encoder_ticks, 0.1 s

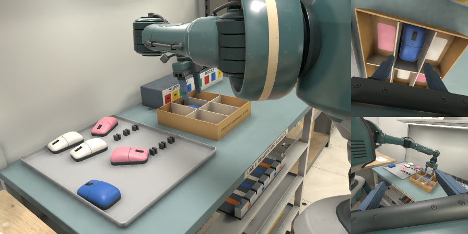R joints 6 43 25 118 -46 88 -69, 328 -240 323, 4 100 -7, 93 -1 38, 110. L joints 86 36 -95 55 -80 85 69, 580 292 92, -9 -11 -99, 77 -63 0, 66. Torso joints 446. Base. Camera -413 337 455, 91 2 -41, -1 -100 -7
2113,2541,2333,3392,1529,3052,1260,110,3025,2454,963,2672,1133,3011,2833,66,446,0,0,2048

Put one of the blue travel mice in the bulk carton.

2113,2541,2333,3392,1528,3052,1260,110,3057,2464,970,2690,1139,3045,2844,66,446,0,0,2048
